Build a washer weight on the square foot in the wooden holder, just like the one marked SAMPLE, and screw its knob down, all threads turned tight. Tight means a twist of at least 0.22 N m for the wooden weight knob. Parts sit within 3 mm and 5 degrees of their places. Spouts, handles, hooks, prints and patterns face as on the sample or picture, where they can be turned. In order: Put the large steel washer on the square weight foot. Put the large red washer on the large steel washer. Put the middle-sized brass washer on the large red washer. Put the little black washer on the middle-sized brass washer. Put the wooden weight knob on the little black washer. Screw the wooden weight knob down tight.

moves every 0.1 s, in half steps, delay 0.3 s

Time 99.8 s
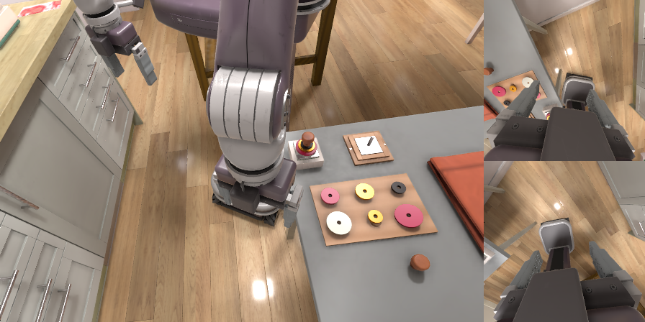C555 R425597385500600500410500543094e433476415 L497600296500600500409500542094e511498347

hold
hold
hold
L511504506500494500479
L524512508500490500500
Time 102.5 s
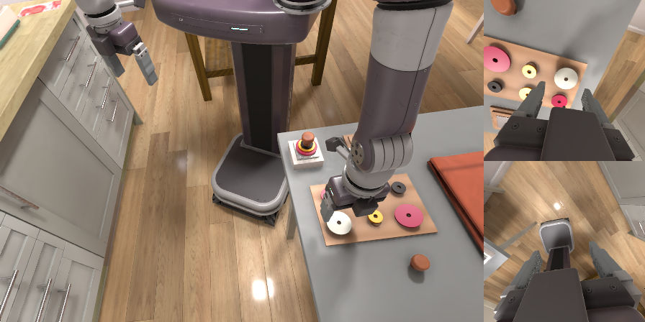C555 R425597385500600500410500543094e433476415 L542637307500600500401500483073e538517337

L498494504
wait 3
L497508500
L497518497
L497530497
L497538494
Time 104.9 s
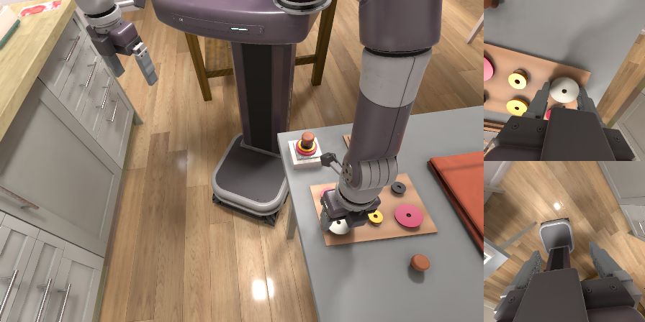C555 R425597385500600500410500543094e433476415 L541647305500600500402500483055e538526334

L541454576
L552476596
L554490602
L554498602
L556498601
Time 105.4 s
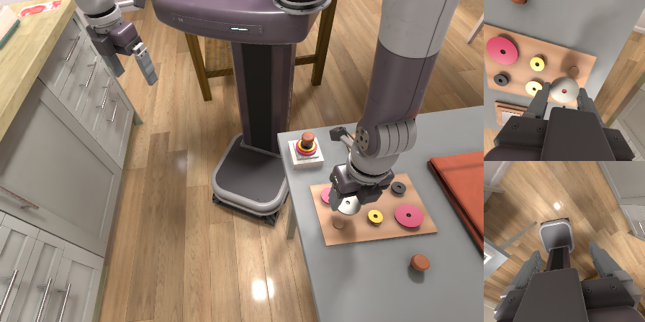C555 R425597385500600501410500543094e433476415 L546635314500600499401500483055e542513340

L553498598
Re501500501 L546498587e560494534
L543498577e558496537
L539496567e549498537
L532498560e542500535
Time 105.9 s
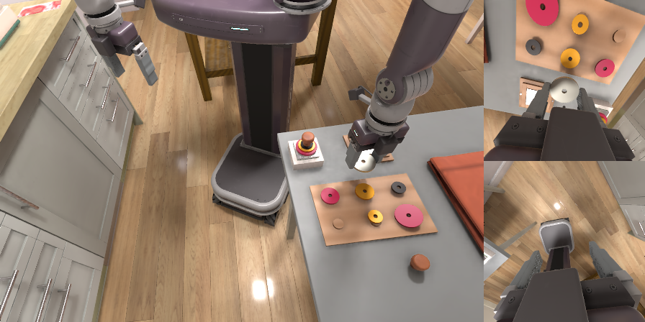C555 R425597385500600501410500543094e433476414 L561634340500600500402500483055e557508350

Re501498499 L524500548e537502526
L516504536
L511504525
L506504513
L501500507
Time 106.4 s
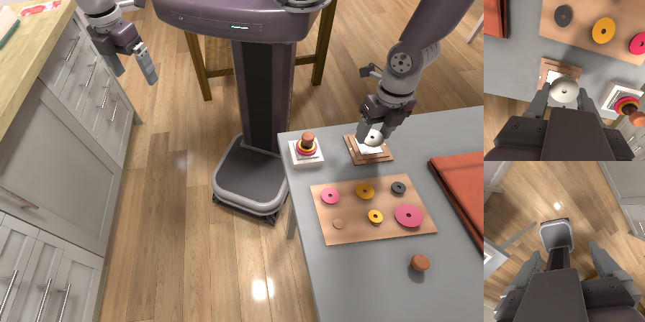C555 R425597385500600501410500543094e433476414 L571634356500600500402500483055e569507359

hold
hold
hold
hold
hold
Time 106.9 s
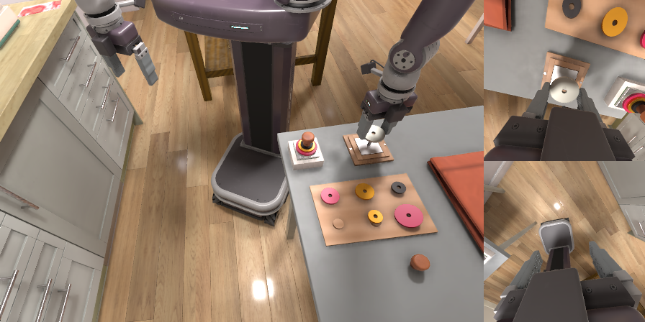C555 R425597385500600500410500543094e433476414 L573635359500600500402500483055e572508360

hold
L499500501
L501504501
L503506503500502500500
L504508504
L503508503
L501508501
L499506501
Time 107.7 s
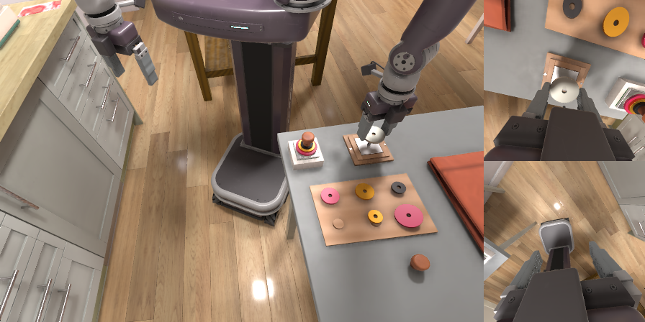C555 R425597385500600500410500543094e433476414 L573636359500600500401500483055e573509360

L499504501
L500504503
L498504504
L497504503
L496504501
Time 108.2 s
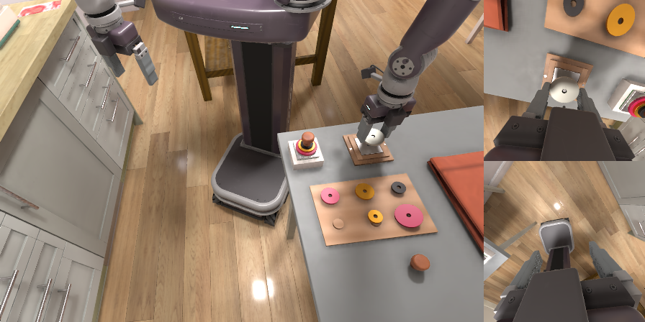C555 R425597385500600500410500543094e433476414 L574639359500600500401500484055e574512359

L499504501
L500504500
L501506501
L500508503
L497510503
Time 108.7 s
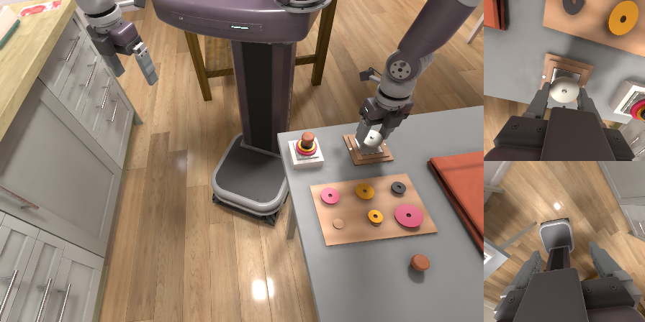C555 R425597385500600500410500543094e433476414 L573641360500600500401500484055e574514359

L499510501
L499508501
L499508501
L499508501
L500510503
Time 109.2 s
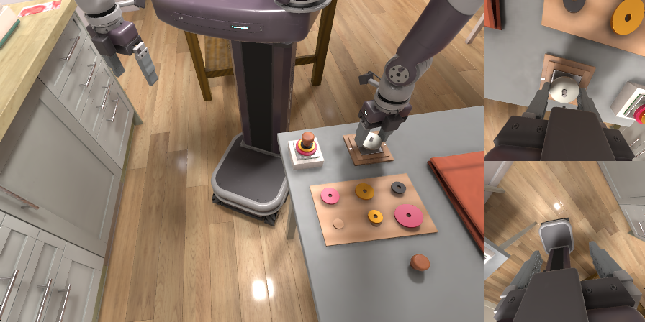C555 R425597385500600500410500543094e433476414 L573644360500600500401500484055e575517358

L500510503
L499508501
hold
L497498503
hold
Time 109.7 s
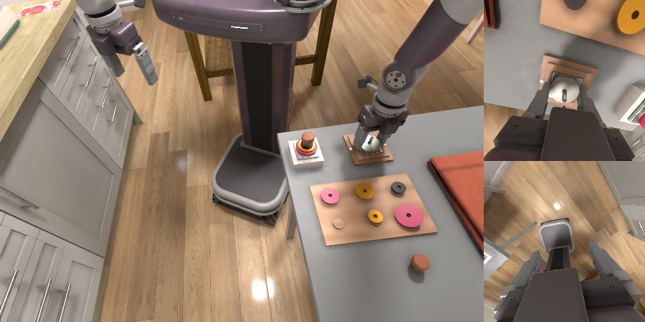C555 R425597385500600500410500543094e433476414 L574647360500600500401500484055e576520358

hold
hold
hold
hold
L499498501500500500518
hold
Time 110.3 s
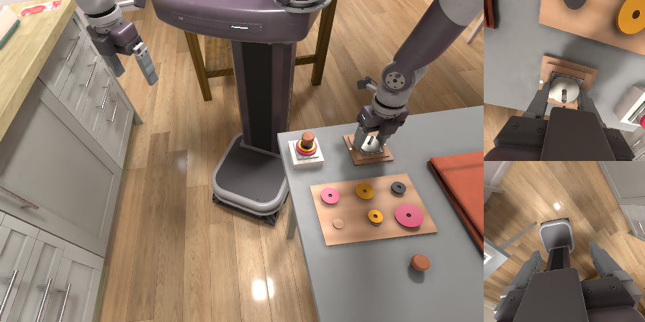C555 R425597385500600500410500543094e433476414 L573647360500600500401500484055e576520357

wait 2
L500496503
L500490503
L500482500499496501500
L499472496499488501500
L501462489500480500500
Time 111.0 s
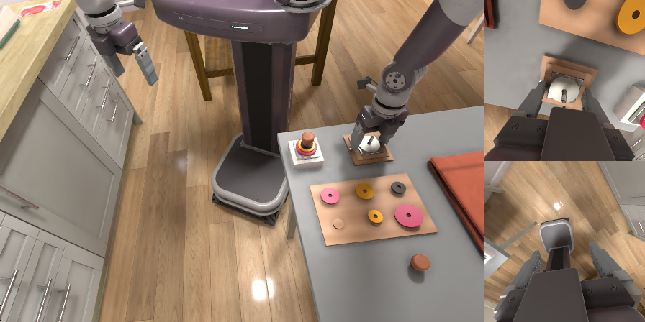C555 R425597385500600500410500543094e433476414 L573647360500600500401500484073e576520357

L503456476500470500500
L506458459500464500500
L506470444500462500500
Re499500499 L508484434500462500500e471494483
L511494428500462500500e477504480
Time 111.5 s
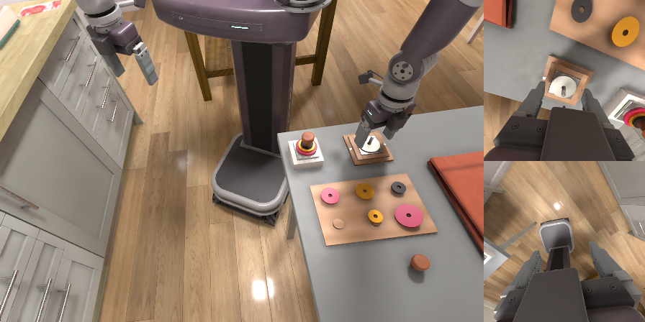C555 R425597385500600500410500543094e433476414 L574639357500600500405500470073e573512358

L511498428500462500500e481510476
L509498430500462500500e484512474
Re500500500 L509498430499462499500e487516477
L511498431499462499500
L509498433497462500500
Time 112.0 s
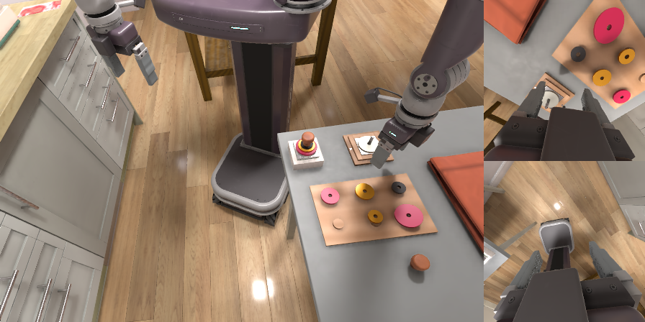C555 R425597385500600500410500543094e433476414 L576635339500600500421500439073e567510354

L509498438497462500500
L509500444499462501500
L507502451500462500500
L505506458499462499500
L505508463499462499500
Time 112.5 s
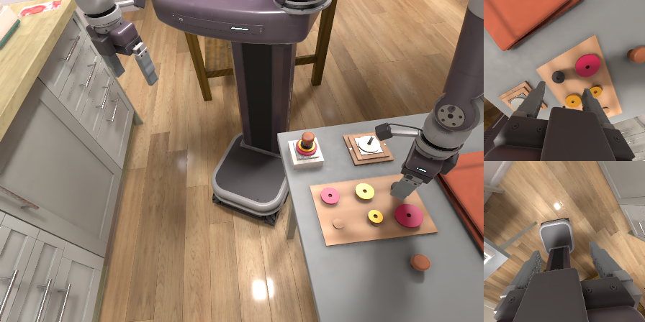C555 R425597385500600500410500543094e433476414 L578635321500600500446500416073e564515347

L503510473497462500500
L502510482497464500500
L502510490500466500500
L500508497500472500500
L500504500499480499500
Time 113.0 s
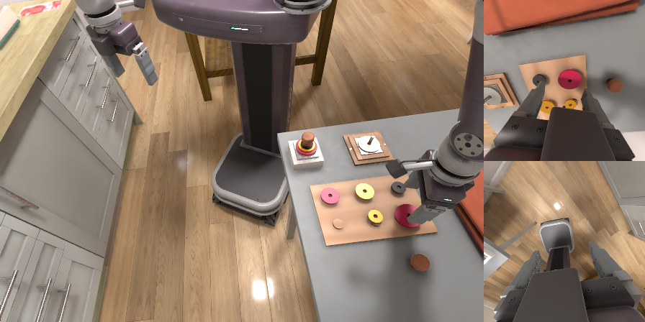C555 R425597385500600500410500543094e433476414 L580637310500600500479501402073e563521343

hold
hold
L500498503499500501500
hold
L499498501500500500500
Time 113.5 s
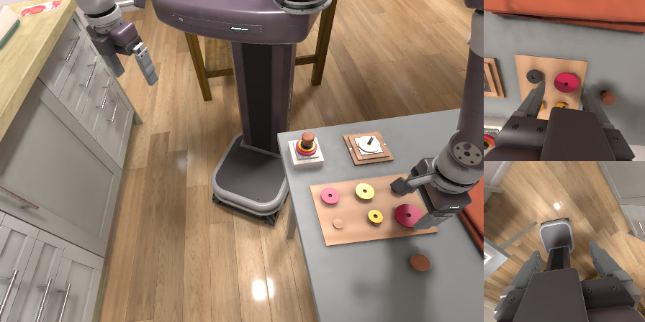C555 R425597385500600500410500543094e433476414 L580640308501600500500500400073e563524342

hold
hold
hold
L499508501501502489500
L496520498498506477500
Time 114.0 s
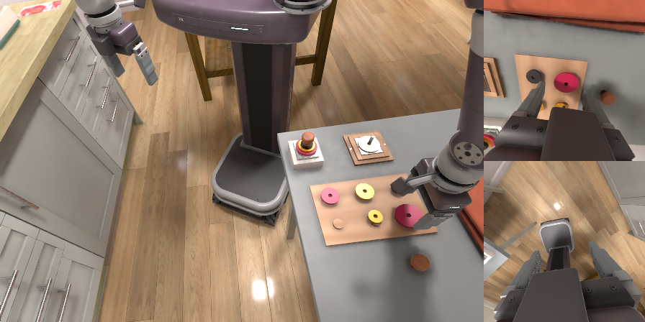C555 R425597385500600500410500543094e433476414 L580640308500600500501500400073e563524342

L495528497499508472500
L499528496499508474500
L500524497498504483500
L503514500
L500504503
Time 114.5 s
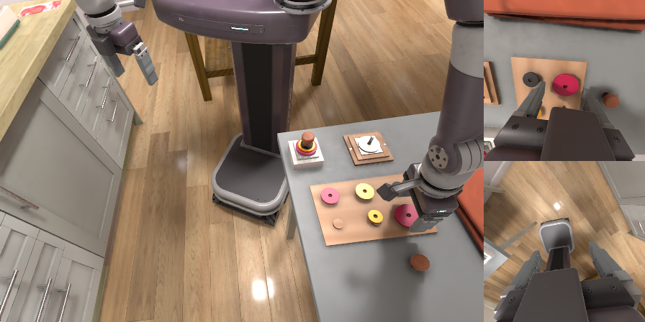C555 R425597385500600500410500543094e433476414 L580644308513599500497500400073e558527340

hold
L499498501
L499498501500500500460
L500498503500500500460
L500498503500500500460
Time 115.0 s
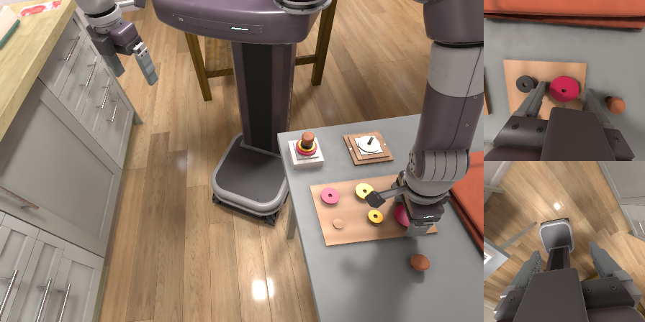C555 R425596385500600500410500543094e433476414 L580648307521598499496500400073e556530339

L500498503500500500490
L500496503500500500490
L500492503500500500490
L500486503
L498474504
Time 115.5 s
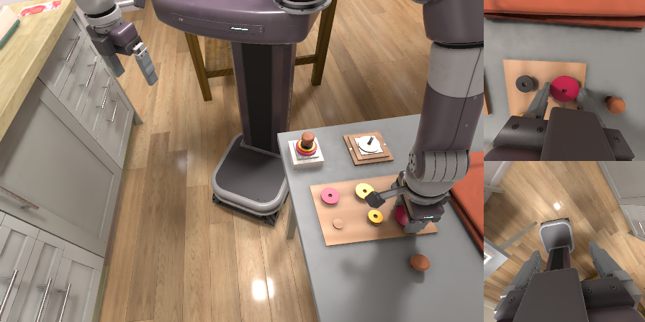C555 R425597385500600500410500543094e433476414 L580648307521598499496500400054e556531339

L498464507500502500500
L498454518501508501500
L496450531501516501500
L492458548503526503500
L490470560504534504500
